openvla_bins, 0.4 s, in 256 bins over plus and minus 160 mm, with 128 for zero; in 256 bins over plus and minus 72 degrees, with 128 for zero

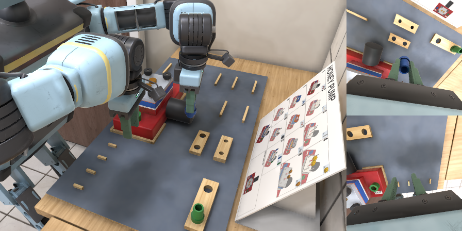R -107 31 718, -1 78 62, -27 60 -76, 38. L 48 -29 759, 0 79 62, -19 61 -77, 23. Base. Camera 626, 1 -78 -62

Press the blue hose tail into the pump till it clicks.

170 163 101 129 105 110 88 109 67 170 129 110 114 39 128 128 128
